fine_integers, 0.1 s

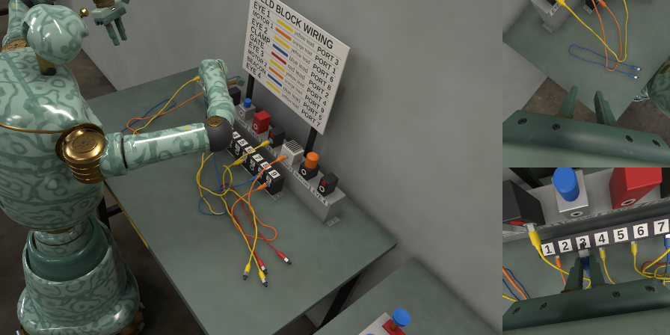R 578 -105 990, 24 1 -97, 3 -100 0, 13. L 412 311 1115, 16 -30 -94, -89 -45 -1, 32. Base. Camera -125 -1019 1937, 49 51 -71, 79 -60 12
57765,-10493,98971,-31161,-461,-3795,1279,41176,31104,111529,24992,-15342,4460,3158,0,0,0

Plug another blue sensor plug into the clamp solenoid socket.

60773,-10446,98356,-31239,-68,-3910,0,41154,31093,111534,24979,-15337,4466,3158,14,0,2
